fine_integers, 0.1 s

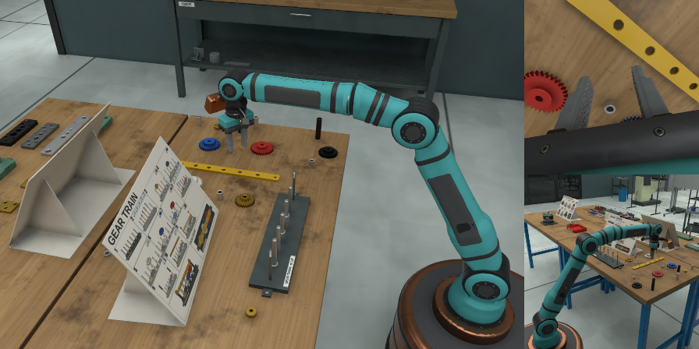R 928 48 939, -1 1 -100, 50 86 0, 44. Base. Camera 313 1238 1818, 32 -73 -60, -92 -40 0
92771,4824,93940,-8174,-30252,-97,4375,0,0,0

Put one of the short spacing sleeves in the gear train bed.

97413,115,91658,-8059,-30352,55,4375,-1,0,0
